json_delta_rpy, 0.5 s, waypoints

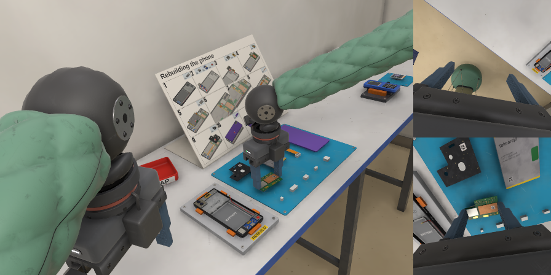R 709 -582 26, 0 0 -100, -51 -86 0, 62. L 729 -108 243, 0 0 -100, 0 -100 0, 110. Camera 516 69 569, 41 -75 -51, -91 -40 -13

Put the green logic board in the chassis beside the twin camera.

{"right": {"position": {"x": 49.4, "y": 55.8, "z": 32.4}, "rotation": {"roll": 0.2, "pitch": -0.1, "yaw": 4.1}, "grip": 0.54}, "left": {"position": {"x": -0.1, "y": 0.8, "z": 0.2}}}
